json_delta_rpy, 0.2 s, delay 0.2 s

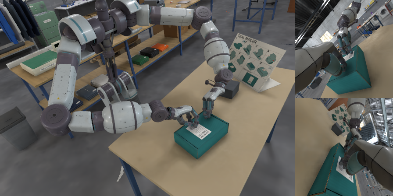R 635 -40 897, 39 17 -90, 18 95 26, 0, tips 19 60 145, 33 59 154, 4 65 155. L 669 72 894, 18 -52 -84, -1 85 -53, 0, tips 19 -54 150, 28 -67 155, 9 -55 80. Base. Camera 1049 -662 1673, -61 52 -60, 73 67 -17

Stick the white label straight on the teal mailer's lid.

{"right": {"position": {"x": -0.4, "y": 0.4, "z": 5.6}, "rotation": {"roll": -1.9, "pitch": 5.1, "yaw": 0.9}, "grip": 0.13, "thumb": {"thumb_x": 1.6, "thumb_y": -4.3, "thumb_z": 1.8}, "index": {"index_x": -2.2, "index_y": 2.1, "index_z": -1.4}, "middle": {"middle_x": 1.2, "middle_y": 1.4, "middle_z": -1.0}}}
